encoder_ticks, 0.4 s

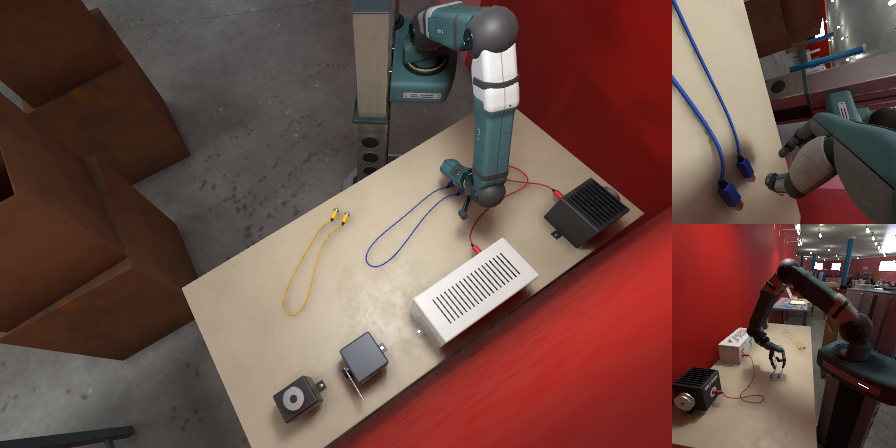R joints 70 51 101 82 139, 180 -292 872, 23 50 -84, -78 60 14, 17, tips 15 25 124, 15 69 125, 6 44 74. Torso joints 668. Base. Camera -5 -950 1844, -15 42 -90, 99 14 -10
2839,2631,3199,2981,3631,17,15,25,124,15,69,125,6,44,74,668,0,0,2048

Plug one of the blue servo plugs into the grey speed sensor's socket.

2831,2713,3169,2930,3630,14,15,26,124,15,68,125,6,44,74,668,0,0,2048
